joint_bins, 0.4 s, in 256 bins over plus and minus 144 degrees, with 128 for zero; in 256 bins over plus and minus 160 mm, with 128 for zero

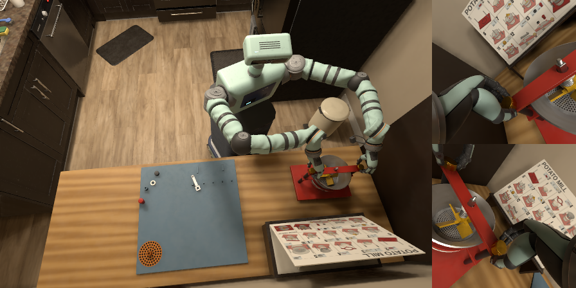R joints 113 34 -82 87 101 -98 115, 563 16 208, 0 0 -100, 100 -10 0, 33, tips 12 17 105, 18 63 105, 3 62 105. L joints 92 62 -66 79 101 -76 49, 651 224 208, 0 0 -100, -97 23 0, 23, tips 14 -21 105, 19 -56 105, 3 -56 104. Torso joints 229. Base. Camera 665 -517 1207, -38 19 -90, 46 89 -1

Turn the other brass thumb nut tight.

128 128 128 128 128 128 128 106 128 128 128 128 128 128 128 128 128 135 124 119 129 124 113 169 106 128 133 128 128 123 128 128 124 129 128 128 128 128
